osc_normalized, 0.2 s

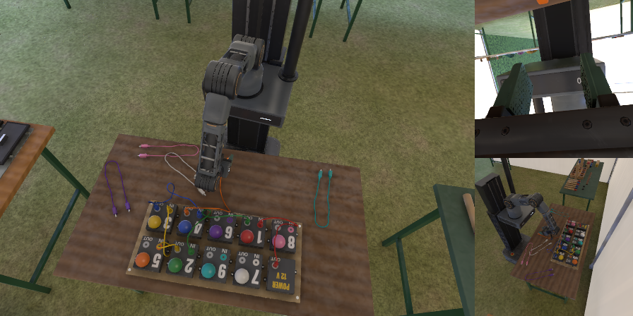R 376 -2 103, -86 3 -52, -3 -100 -1, 56. Base. Camera 952 183 1058, -52 -11 -84, -27 96 3

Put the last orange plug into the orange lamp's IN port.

[-0.028, 0.014, -0.030, -0.013, 0.024, 0.015, -0.19, 0.000, 0.000, 0.000]
